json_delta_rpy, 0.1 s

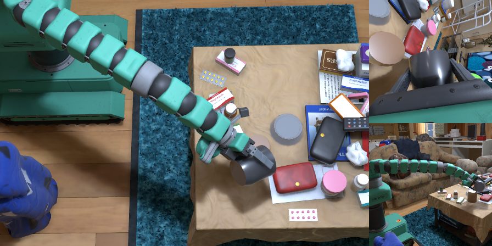R 732 -596 172, 71 -39 -59, 46 -37 81, 91. Camera 564 -1080 1633, -3 38 -92, 100 -1 -3

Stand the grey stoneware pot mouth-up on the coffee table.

{"arm": {"position": {"x": -6.8, "y": -16.1, "z": 0.1}, "rotation": {"roll": 2.9, "pitch": -1.8, "yaw": -2.3}, "grip": 0.73}}
